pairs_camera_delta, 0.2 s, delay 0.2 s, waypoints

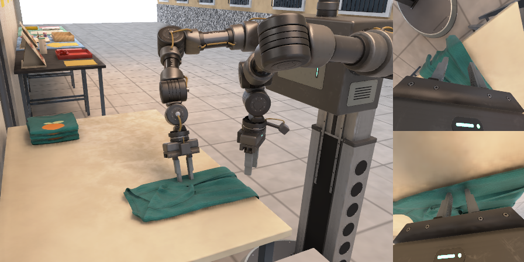R -37 152 1160, 14 99 3, 91 -14 39, 30. L 165 109 1063, -1 93 36, -42 32 -85, 47. Base. Camera 583, 1 -93 -36

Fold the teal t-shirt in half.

R: position x=+0 y=+0 z=+0 rotation rx=+0.2 ry=+0.1 rz=+0.0 | L: position x=-26 y=+0 z=-22 rotation rx=+0.3 ry=-17.0 rz=-6.7 grip=+3 | base forward=+0 left=+0 turn_left=+0.0
